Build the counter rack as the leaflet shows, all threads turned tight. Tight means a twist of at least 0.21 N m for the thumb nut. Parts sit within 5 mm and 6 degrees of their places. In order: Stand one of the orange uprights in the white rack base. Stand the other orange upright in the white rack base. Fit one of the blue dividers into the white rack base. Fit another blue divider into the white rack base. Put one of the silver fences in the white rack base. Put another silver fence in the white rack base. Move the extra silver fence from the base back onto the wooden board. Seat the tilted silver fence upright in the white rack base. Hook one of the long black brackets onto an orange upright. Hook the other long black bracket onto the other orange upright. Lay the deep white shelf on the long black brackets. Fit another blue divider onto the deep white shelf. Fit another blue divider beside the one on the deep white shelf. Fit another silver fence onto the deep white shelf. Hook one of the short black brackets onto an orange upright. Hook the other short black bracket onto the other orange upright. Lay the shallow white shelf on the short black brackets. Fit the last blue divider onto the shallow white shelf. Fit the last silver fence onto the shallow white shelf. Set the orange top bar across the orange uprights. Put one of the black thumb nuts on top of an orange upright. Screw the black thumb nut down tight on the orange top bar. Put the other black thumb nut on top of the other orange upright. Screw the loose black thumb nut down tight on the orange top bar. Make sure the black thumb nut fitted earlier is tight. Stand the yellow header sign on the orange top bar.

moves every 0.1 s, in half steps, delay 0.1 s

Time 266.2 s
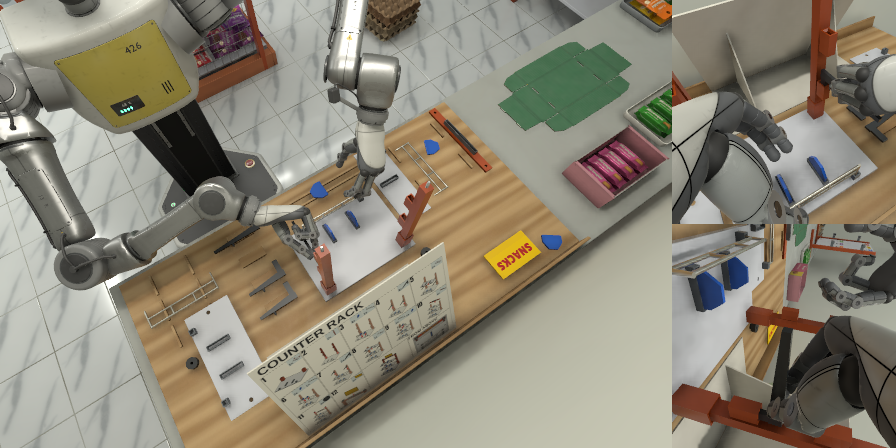C569 R480690306550550429583497556000t517543634i518558636m507549568r489547560e356689301 L499681348455589498464484592058t513486634i526413635m507412636r489456571e505597453

R498510502t502532484
R498508502t502532484
R496504500t501532484
Rt501532484
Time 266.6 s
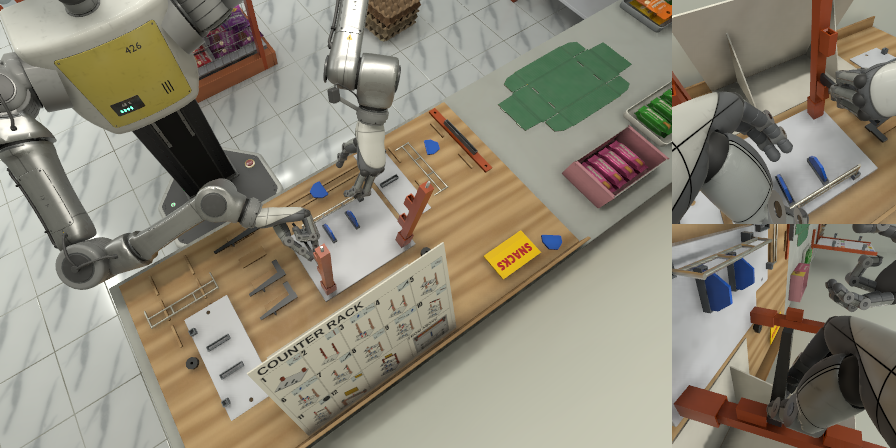C569 R480692306550550429583497556000t517543634i518558635m507549568r489547560e356691302 L499681348455589498464484592058t513486634i526413635m507412636r489456571e505597453

R498498502t501532484
R498498502t501532484
Rt501532484
Rt501532484
Rt500520492i504479491
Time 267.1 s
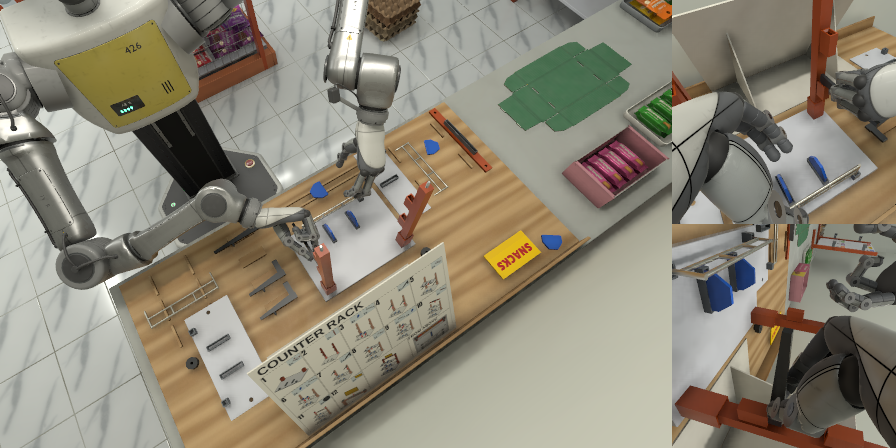C569 R480692306550550429583497556000t517543634i518558635m507549568r489547560e356691302 L499681348455589498464484592058t513486634i526413635m507412636r489456571e505597453

Rt500504499i501496499
Rt500499500i500501500
hold
Rt500500499i500500499
Rt500500499i500500499
Rt499497500i499504500
